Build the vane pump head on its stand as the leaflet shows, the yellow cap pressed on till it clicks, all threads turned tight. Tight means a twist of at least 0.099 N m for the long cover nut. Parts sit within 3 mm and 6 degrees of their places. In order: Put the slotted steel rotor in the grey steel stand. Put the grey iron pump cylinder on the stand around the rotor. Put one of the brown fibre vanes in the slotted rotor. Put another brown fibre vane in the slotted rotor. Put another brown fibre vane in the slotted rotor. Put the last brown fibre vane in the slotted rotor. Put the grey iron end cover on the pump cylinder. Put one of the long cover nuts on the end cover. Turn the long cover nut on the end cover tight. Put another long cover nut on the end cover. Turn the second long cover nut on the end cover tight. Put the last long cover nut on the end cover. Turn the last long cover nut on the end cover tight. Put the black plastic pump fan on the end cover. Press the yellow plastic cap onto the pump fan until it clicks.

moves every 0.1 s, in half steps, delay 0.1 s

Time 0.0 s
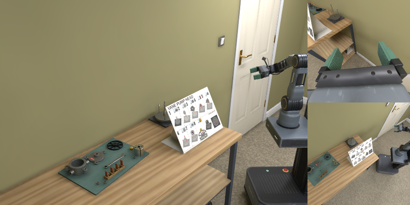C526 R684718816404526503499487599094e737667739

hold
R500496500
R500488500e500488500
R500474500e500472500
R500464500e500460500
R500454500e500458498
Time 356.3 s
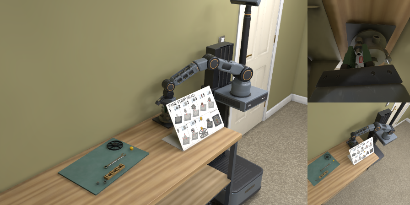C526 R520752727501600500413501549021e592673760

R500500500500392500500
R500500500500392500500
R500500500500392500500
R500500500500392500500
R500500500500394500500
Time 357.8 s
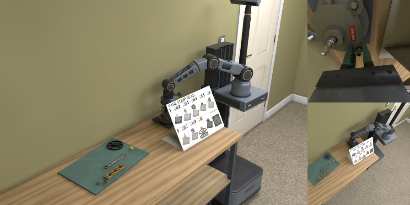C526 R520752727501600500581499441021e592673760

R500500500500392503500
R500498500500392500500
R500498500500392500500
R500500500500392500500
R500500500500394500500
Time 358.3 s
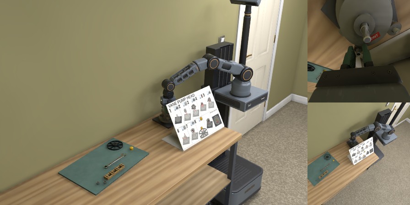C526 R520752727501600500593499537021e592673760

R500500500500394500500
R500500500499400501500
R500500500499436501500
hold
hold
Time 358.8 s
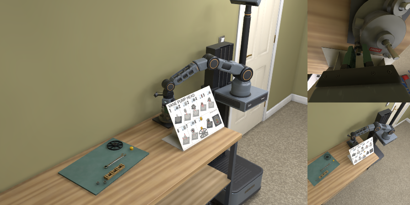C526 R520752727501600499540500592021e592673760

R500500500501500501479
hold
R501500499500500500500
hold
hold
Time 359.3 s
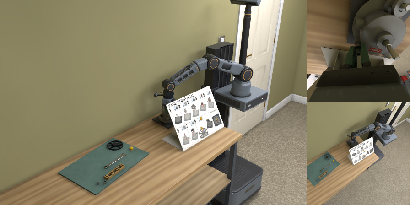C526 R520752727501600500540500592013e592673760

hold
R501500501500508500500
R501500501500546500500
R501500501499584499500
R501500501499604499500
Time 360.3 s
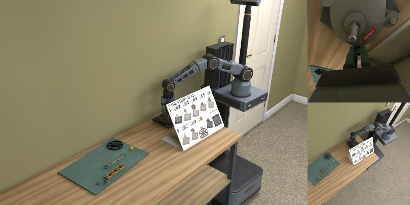C526 R520752727500600500599500483012e592672760

R501498501500608497500
R501498501500602497500
R501498501500578500500
R501498501500552500500
R501498501499538499500
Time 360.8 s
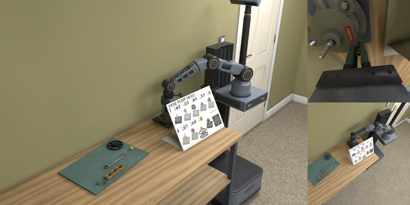C526 R520752727501600500557500418012e592673760

R501498501500534500500
R501498501500534500500
R501498501500540500500
R501498501500566500500
R501498501499592499500
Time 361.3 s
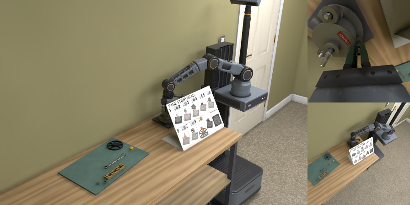C526 R520752727500600500526500403012e592673760

R503498500499604499500
R503498500499608499500
R503498500499608499500
R503498500499608499500
R503498500499608499500
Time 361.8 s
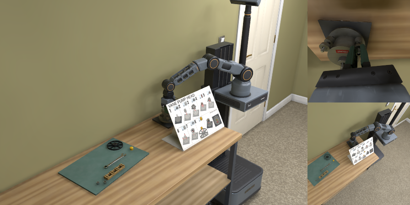C526 R520752727500600500427500432012e592672760

R503498500499606499500
R503498500499606499500
R501498501499608499500
R501498501499608499500
R501498501499608499500
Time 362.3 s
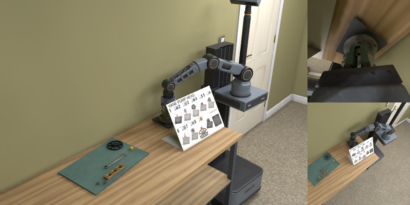C526 R520752727501600500401501515012e592672760

R503498500499608499500
R500498500500600500500
R500498500500562500500
R500498500500524500500
hold
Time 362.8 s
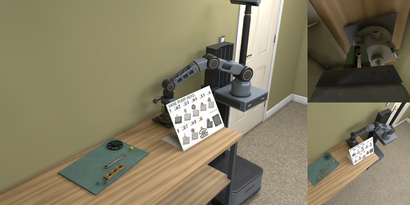C526 R520752727500600500441500581012e592672760

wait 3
R500496500
hold
hold
R500496500500500500510
R500498500500492500509
R500498500500454500500
R500498500500414500500
R501500501500396500500
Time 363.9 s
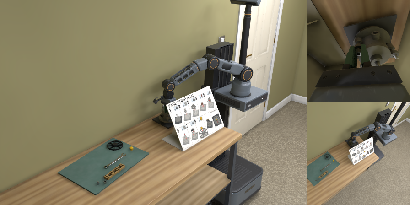C526 R520752727500600500424501565022e592672760

R501502501500394500500
R500500500500392500500
R501500499501392501500
R501500499501392501500
R500500500500392500500
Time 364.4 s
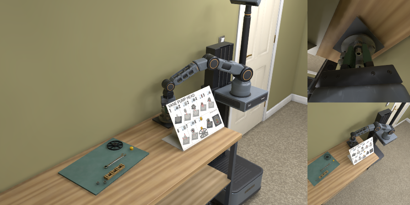C526 R520752727501600500402501481021e592672760

R500500500500392500500
R501500501500394500500
R500500500500394500500
R500500500500392500500
R500500500500392500500
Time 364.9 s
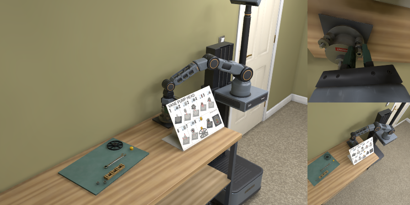C526 R520752727501600500464500407021e592673760

R500500500501392501500
R500500500501392501500
R500500500500392500500
R500500500500392500500
R501500501500394500500
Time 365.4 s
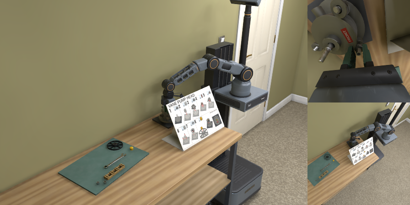C526 R520752727501600500567499426021e592673760

R501500499500392500500
R500498500499392501500
R500500500499392501500
R500500500501392501500
R500500500501392501500
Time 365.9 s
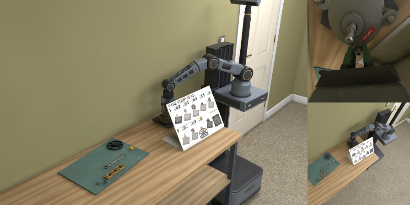C526 R520752727501600499600499508021e592673760

R500500500500394500500
R501500501500394500500
R500500500500400500500
R500498500500436500500
R500500500
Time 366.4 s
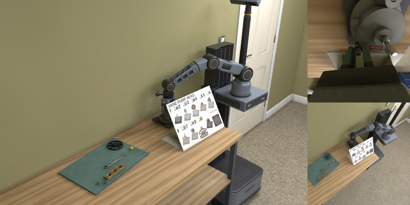C526 R520752727501600500549500587021e592673760

hold
R500500500499500501479
hold
hold
hold
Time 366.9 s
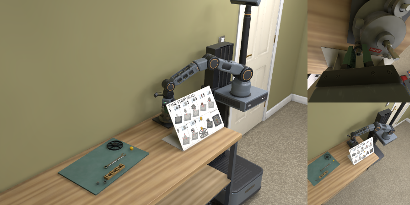C526 R520752727501600499540500592021e592672760

hold
hold
R501500501500508500500
R501500501501546499500
R501500501501584499500
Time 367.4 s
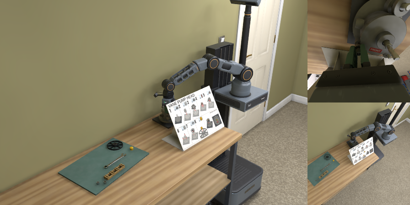C526 R520752727501600499545500589012e592673760

R501500501500604500500
R501500501500608500500
R501500501500608497500
R501500501499602499500
R501500501500578500500
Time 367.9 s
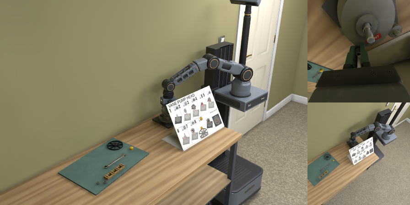C526 R520752727501600500599499514012e592672760

R501500501501552499500
R501498501500538500500
R501498501500534500500
R501498501499534499500
R501498501499540499500
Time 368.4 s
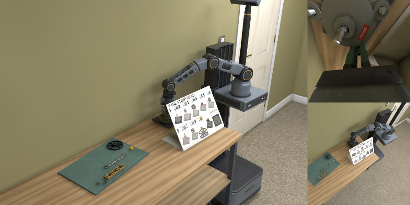C526 R520752727500600500596500471012e592672760

R501498501501566499500
R501498501501592499500
R501498501499604499500
R501498501499608499500
R501498501499608499500
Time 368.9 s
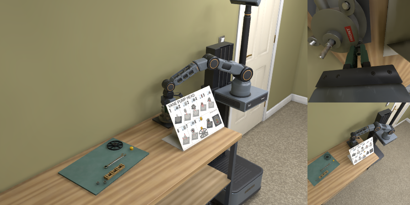C526 R520752727500600500548500412012e592672760

R501498501499608499500
R501498501499608499500
R501498501499608499500
R501498501499608499500
R501498501499608499500
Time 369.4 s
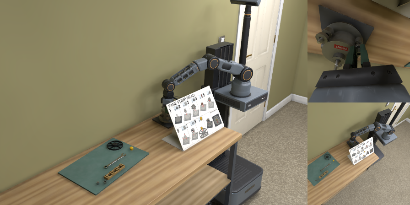C526 R520752727500600500460500408012e592672760

R501498501499608499500
R501498501499608499500
R501498501499606499500
R501498501500606500500
R501498501500608500500
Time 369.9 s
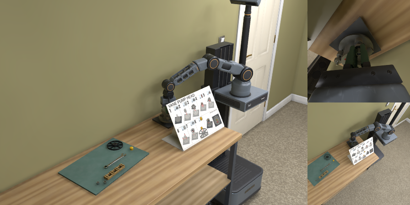C526 R520752727501600500401501485012e592673760

R501498501499608499500
R501498501499608499500
R501498501501600499500
R501498501501564499500
hold
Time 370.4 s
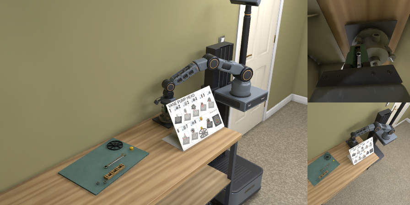C526 R520752727501600500433501574012e592673760

hold
hold
R501498501500500500510
R501500501500492500509
R501500501500454500500
R501500501500414500500
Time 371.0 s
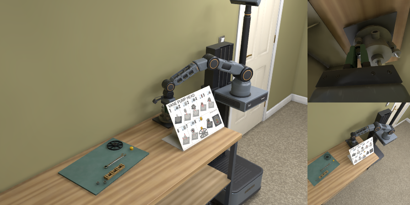C526 R520752727501600500439501580012e592673760

R501500501500394500500
R500498500500390500500
R500500497500392500500
R501500499500392500500
R500500500499392501500
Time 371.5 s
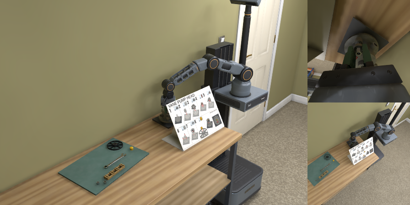C526 R520752727501600500400501501021e592673760

R500500500499392501500
R500500500501394501500
R500500500501394501500
R500500500500392500500
R500500500500392500500
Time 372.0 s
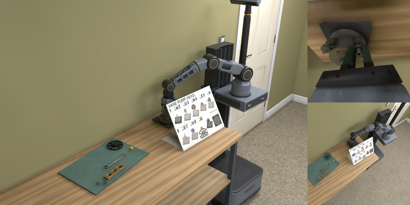C526 R520752727501600500446500416021e592673760

R500500500500392500500
R500498500500392500500
R500498500500392500500
R500500500500392500500
R500500500499392501500
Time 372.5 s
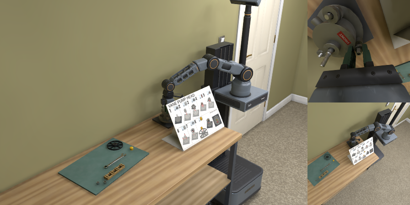C526 R520752727501600500542499409021e592673760

R500500500500394503500
R501500501501394501500
R501500499500392500500
R500500500500392500500
R500500500501392501500
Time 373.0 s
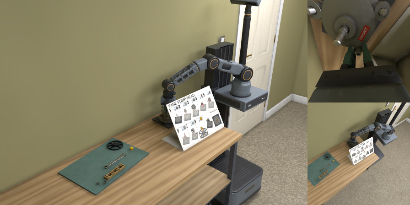C526 R520752727501600499600499497021e592673760

R500500500501392501500
R500500500500392500500
R500500500500392500500
R500500500499400501500
R500500500499438501500
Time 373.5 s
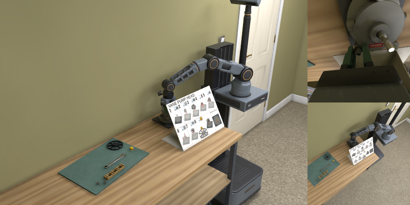C526 R520752727501600500564499577021e592673760

R501498501500478500500
R500498500
R500500500500500500479
hold
R500500500
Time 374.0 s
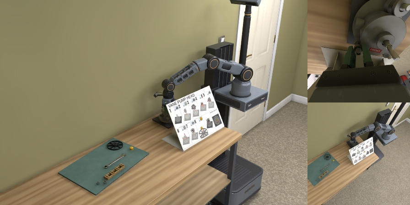C526 R520752727501600500539500592021e592673760

hold
hold
hold
R500498500500508500500
R500498500500546500500
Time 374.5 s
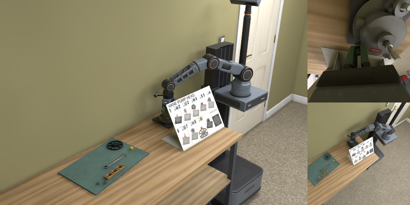C526 R520752727501600500540500592012e592673760

R500498500500584500500
R501498501500602500500
R501498501500608500500
R501498501499608499500
R501498501499608499500
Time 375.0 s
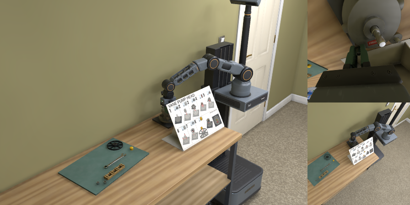C526 R520752727500600500591500542012e592673760

R501498501500608497500
R501498501501608499500
R501498501500608500500
R501498501500608500500
R501498501499606499500
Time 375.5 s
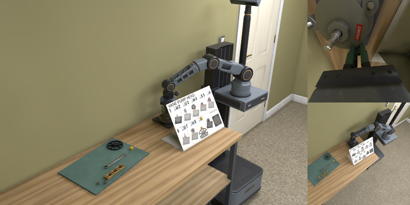C526 R520752727500600500584499446012e592673760

R501498501499606499500
R501498501499608499500
R501498501500608497500
R501498501500608497500
R501498501499608499500
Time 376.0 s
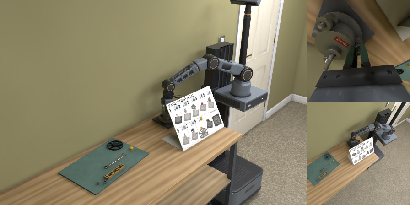C526 R520752727501600500489500401012e592673760

R503498500500608500500
R503498500500608500500
R503498500499608499500
R501498501499606499500
R501498501499606499500
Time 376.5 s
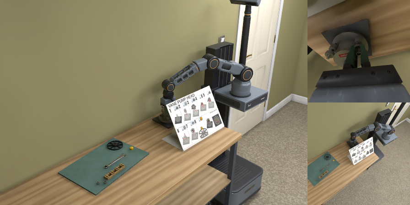C526 R520752727501600500410501456012e592673760

R501498501500608500500
R500498500500608500500
R500498500500608500500
R500498500499608499500
R500498500499600499500
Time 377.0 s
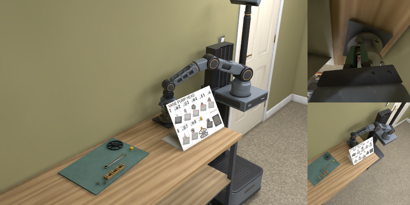C526 R520752727500600500410500543012e592673760

R500498500500562500500
R500498500500524500500
hold
hold
R500498500500498500510
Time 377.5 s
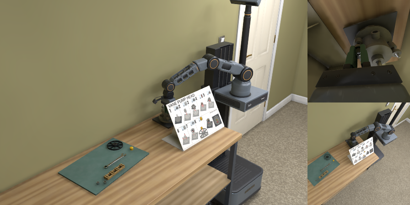C526 R520752727501600500441501581012e592673760

R500498500500492500509
R500500500500456500500
R500500500500416500500
R503500500500396500500
R501500501500392500500
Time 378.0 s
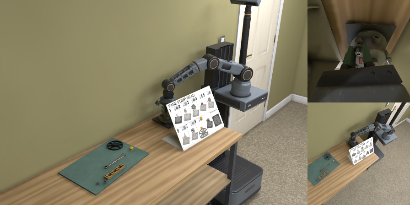C526 R520752727501600500413501549021e592673760

R500500500500392500500
R500500500501392501500
R501500499501392501500
R501500499500392500500
R500500500500392500500
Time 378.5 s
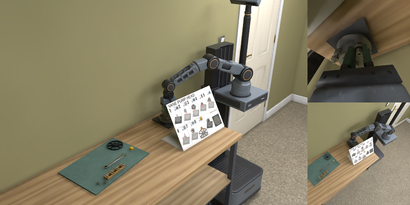C526 R520752727501600500412501452021e592673760

R499500501500392500500
R501500501500392500500
R501500501500394500500
R500500500500394500500
R500500500500392500500
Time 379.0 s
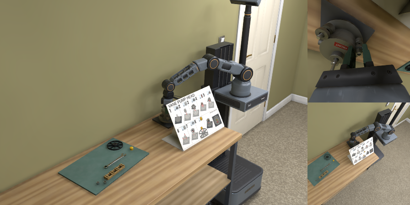C526 R520752727501600500503500400021e592673760

R500500500500392500500
R500500500499392501500
R500500500499392501500
R500500500501392501500
R500498500501392501500
